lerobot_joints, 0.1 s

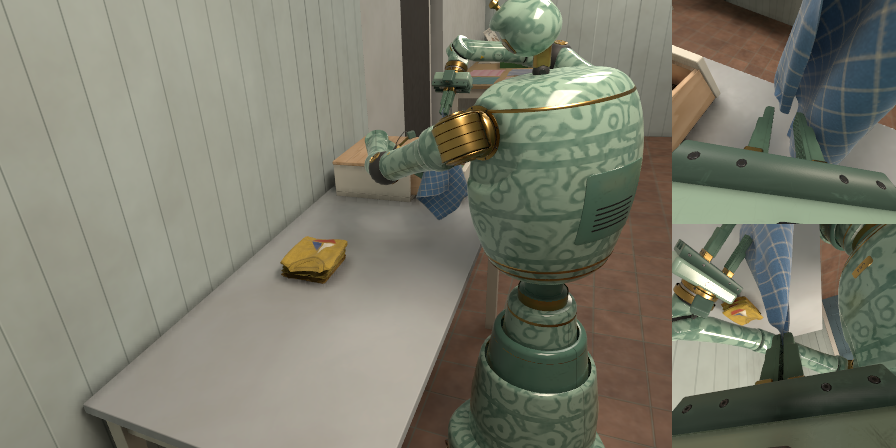R joints 110 32 -89 91 164 -90 145, 435 -27 1174, -32 59 -74, -88 -48 0, 2. L joints 67 7 -57 49 146 -121 -55, 482 -7 948, -55 -61 -57, -73 68 -2, 26. Torso joints 344. Base. Camera -762 970 1558, 81 -40 -43, -48 -87 -9
{"right_j1.pos": 109.7, "right_j2.pos": 31.9, "right_j3.pos": -89.5, "right_j4.pos": 91.2, "right_j5.pos": 163.9, "right_j6.pos": -89.6, "right_j7.pos": 145.4, "right_grip.pos": 2, "left_j1.pos": 67.4, "left_j2.pos": 7.3, "left_j3.pos": -56.8, "left_j4.pos": 49.1, "left_j5.pos": 145.9, "left_j6.pos": -120.7, "left_j7.pos": -55.2, "left_grip.pos": 23, "t1.pos": 344.3, "forward.pos": 0.0, "left.pos": 0.0, "turn_left.pos": 0.0}

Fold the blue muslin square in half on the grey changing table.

{"right_j1.pos": 109.7, "right_j2.pos": 31.9, "right_j3.pos": -89.5, "right_j4.pos": 91.2, "right_j5.pos": 163.9, "right_j6.pos": -89.6, "right_j7.pos": 145.4, "right_grip.pos": 5, "left_j1.pos": 66.9, "left_j2.pos": 7.3, "left_j3.pos": -56.8, "left_j4.pos": 49.9, "left_j5.pos": 145.3, "left_j6.pos": -120.0, "left_j7.pos": -55.2, "left_grip.pos": 23, "t1.pos": 344.3, "forward.pos": 0.0, "left.pos": 0.0, "turn_left.pos": 0.0}
